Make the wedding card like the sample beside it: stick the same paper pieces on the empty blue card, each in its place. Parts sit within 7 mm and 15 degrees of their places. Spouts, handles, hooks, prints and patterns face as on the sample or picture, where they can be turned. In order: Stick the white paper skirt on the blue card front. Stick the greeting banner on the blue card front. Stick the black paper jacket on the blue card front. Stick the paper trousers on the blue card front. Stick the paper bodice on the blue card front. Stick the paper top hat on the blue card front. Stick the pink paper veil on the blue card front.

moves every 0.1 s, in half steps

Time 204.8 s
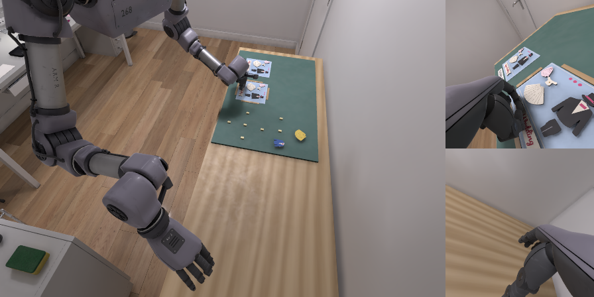C552 R485653291500600500584500446096t515488623i526605624m505606625r484606622l460602603e400625349 L533705509500600500479500402000t515456608i521447609m505456566r488459559l473461553e456626512

Lm500500502r500500502l500500501
L500498500t500498499i500501499
L503496501l500500501
L510496502
L519496505500496500500
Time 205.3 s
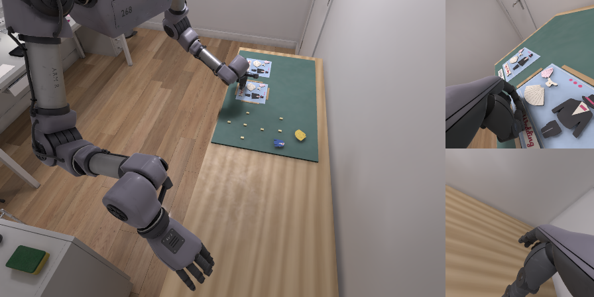C552 R485653291500600500584500446096t515488623i526605624m505606625r484606622l460602603e400625349 L534704510500600500479500402000t515456608i521446609m505456568r488458560l473461555e457626512

L539498509500492500500
L555500516502488499500
L549502514502490499500
L532504508500492500500
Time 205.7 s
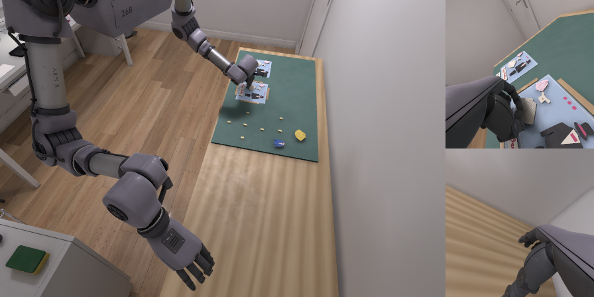C552 R485653291500600500584500446096t515488623i526605624m505606625r484606622l460602603e400625349 L542704512500600500485500401000t515456608i521446609m505456568r488458560l473461555e466628512

L512506503i500502499
L505506502
L500506500
hold
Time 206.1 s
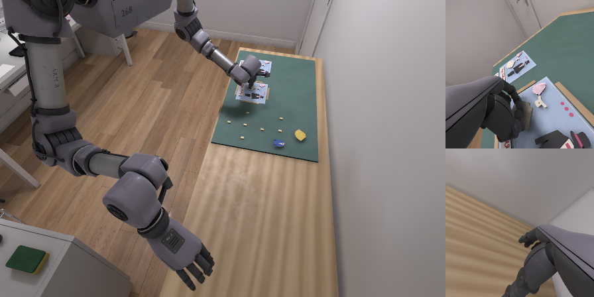C552 R485653291500600500584500446096t515488623i526605624m505606625r484606622l460602603e400625349 L545705512500600500487500401000t515456608i521446609m505456568r488458560l473461555e468628512

L502502499
hold
L506502498
L506500498
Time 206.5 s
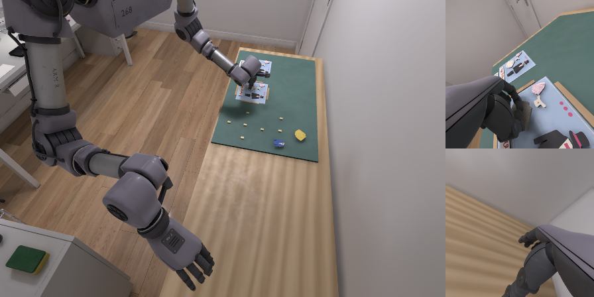C552 R485653291500600500584500446096t515488623i526605624m505606625r484606622l460602603e400625349 L545705512500600500487500401000t515456608i521446609m505456568r488458560l473461555e469628511

hold
Lt502497498i500504498
Lt502496498m500500499r500500498l500500499
Lm500500498l500499498
Lm500500498r500499498
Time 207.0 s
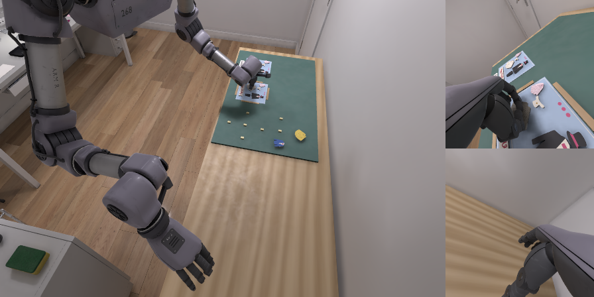C552 R485653291500600500584500446096t515488623i526605624m505606625r484606622l460602603e400625349 L545705512500600500487500401000t515456608i521447609m505456566r488458559l472461553e469628511

L501502502m500500498
Lr500500499l500500499
L502502499t501498499i500502499
L502502499t501496498i500504498
L504502498
hold
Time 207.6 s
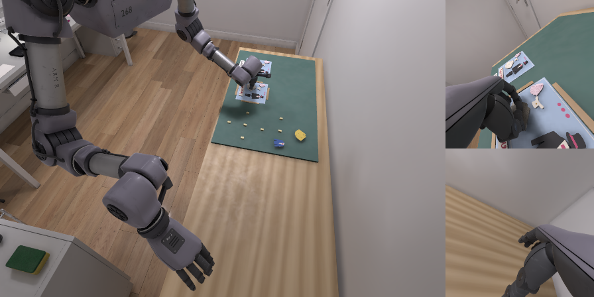C552 R485654291500600500584500446096t515488623i526605624m505606625r484606622l460602603e400625349 L546705512500600500487500401000t515456608i521447609m505456565r488458557l472461552e470628511

L504502498
L504502498
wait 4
L500504500
hold
L497506499t501496499
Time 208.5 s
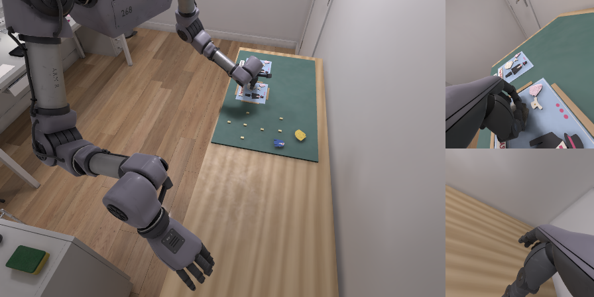C552 R485653291500600500584500446096t515488623i526605624m505606625r484606622l460602603e400625349 L547706512500600500487500401000t515456607i521447608m505456565r488458557l472461552e470628511

L497506499
hold
hold
hold
L496510500
L496512500
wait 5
L496514500
hold
hold
L494514501
hold
hold
hold
L491520499
L490522498500500504500
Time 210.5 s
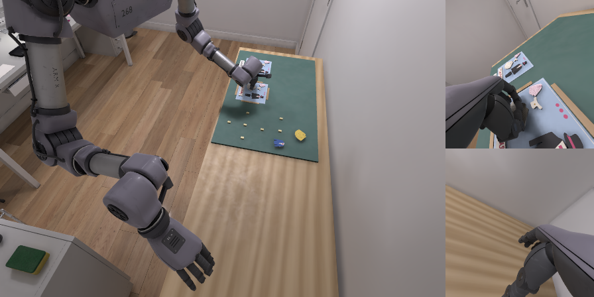C552 R485654291500600500584500446096t515488623i526605624m505606625r484606622l460602603e400625349 L547706512501600500487500401000t515456607i521447608m505456565r488458557l472461552e470629510

Li500503500
L491518499
hold
L491516499
hold
L493514499
hold
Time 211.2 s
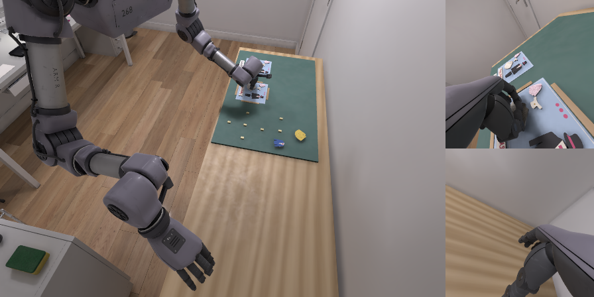C552 R485654291500600500584500446096t515488623i526605624m505606625r484606622l460602603e400625349 L547706512500600500487500401000t515456606i521447608m505456565r488458557l472461552e470629510

hold
L493512499
hold
L493510499
L493508499
L493506499
hold
hold
L496508500
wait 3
L496506500
hold
L496504500
hold
L496502500
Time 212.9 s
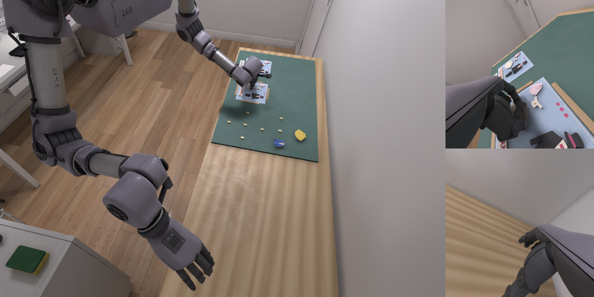C552 R485653291500600500584500446096t515488623i526605624m505606625r484606622l460602603e400625349 L546705512499600500487500401000t515455608i521447609m505456565r488458557l472461552e470629511

hold
L498500501
hold
L498498501
L500496500
L500496500
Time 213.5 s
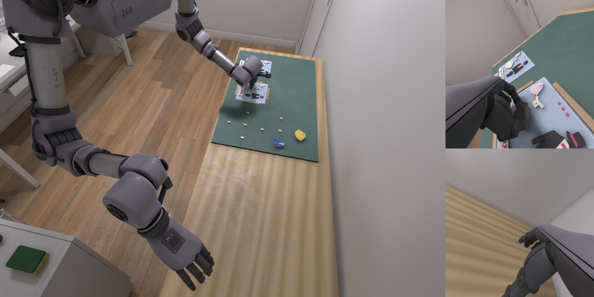C552 R485653291500600500584500446096t515488623i526605624m505606625r484606622l460602603e400625349 L546705512499600500487500401000t515456608i521447609m505456565r488458557l472461552e470628511

hold
hold
hold
L500496500t501499499i500501499
L498492501t501510502i501491501m500500504r500501504l500501503
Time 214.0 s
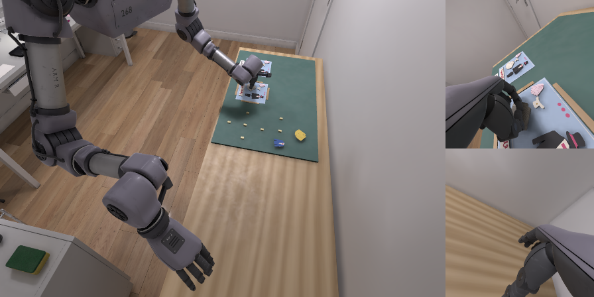C552 R485653291500600500584500446096t515488623i526605624m505606625r484606622l460602603e400625349 L546704512499600500487500401000t515456608i521446609m505456565r488458558l472461552e470628511

L486490504500496500500t501522502i502480501m500500506r500502507l500501505
L475494508500490500500t501523500i502479500m500500506r500502507
L468500512499488498500t500517500m500500506r500501505l500501504
L470506511499490498500t500510500r500500502l500501503
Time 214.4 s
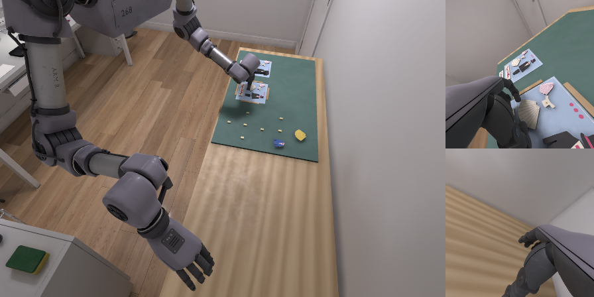C552 R485653291500600500584500446096t515488623i526605624m505606625r484606622l460602603e400625349 L541703514500600500493500400025t516481609i524425609m505456573r489460566l473462558e467627514

L479506507500494500500t500504499i500498500
L492502501500496500500t500502499
L500500500
hold
hold
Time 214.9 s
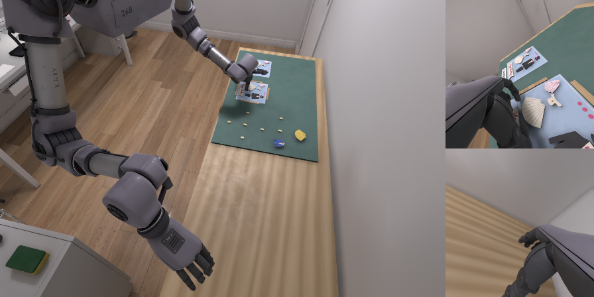C552 R485653291500600500584500446096t515488623i526605624m505606625r484606622l460602603e400625349 L539704514500600500496500400029t515484608i524424609m505456574r489460566l473463559e465627514

hold
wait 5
L500502500
hold
hold
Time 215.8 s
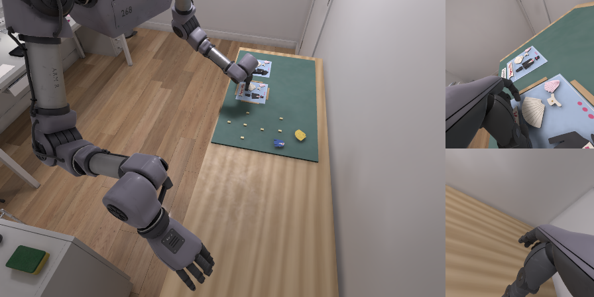C552 R485653291500600500584500446096t515488623i526605624m505606625r484606622l460602603e400625349 L539704514500600500496500400029t515484608i524424609m505456574r489460566l473463559e465627514

L500506500
L500512500
L500510500
L500506500
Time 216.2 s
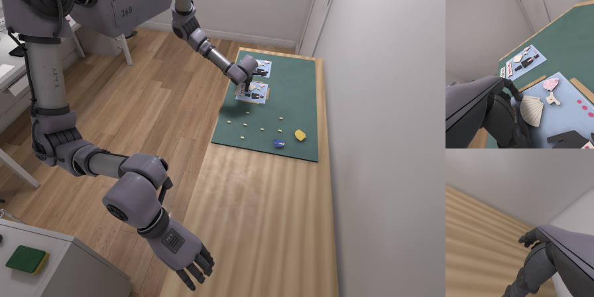C552 R485653291500600500584500446096t515488623i526605624m505606625r484606622l460602603e400625349 L539706514500600500496500400029t515484608i524424609m505456574r489460566l473463559e466627513

L501502497
L502502495
hold
L502500499
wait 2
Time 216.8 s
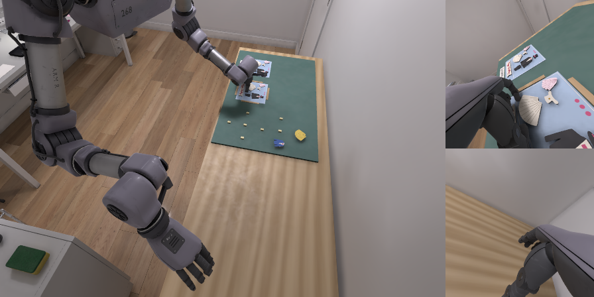C552 R485653291500600500584500446096t515488623i526605624m505606625r484606622l460602603e400625349 L539706514500600500496500400029t515484608i524424610m505456574r489460566l473463559e466628512

L501500497
hold
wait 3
L502500499
hold
